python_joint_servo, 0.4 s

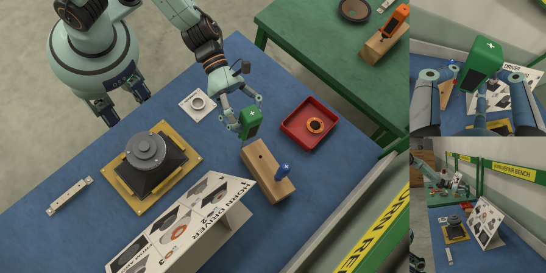R joints -16 10 120 -125 42 -122, 595 33 1156, 90 -30 -31, -34 -94 -8, 36, tips 0 -36 146, 16 15 143, -11 17 142. Torso joints 273. Base. Camera 769 -290 1909, -27 29 -92, 71 70 1
arm.servo_j([-0.284, 0.173, 2.096, -2.178, 0.738, -2.133])
arm.gripper.move(0.036)
arm.move_thumb(0.000, -0.036, 0.146)
arm.move_index(0.016, 0.015, 0.143)
arm.move_middle(-0.011, 0.017, 0.142)
torso.move(0.273)
base.move(0.000, 0.000, 0.000)

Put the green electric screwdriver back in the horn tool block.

arm.servo_j([-0.304, 0.337, 2.003, -2.320, 0.752, -2.009])
arm.gripper.move(0.021)
arm.move_thumb(0.000, -0.011, 0.137)
arm.move_index(0.008, -0.001, 0.136)
arm.move_middle(-0.001, 0.005, 0.135)
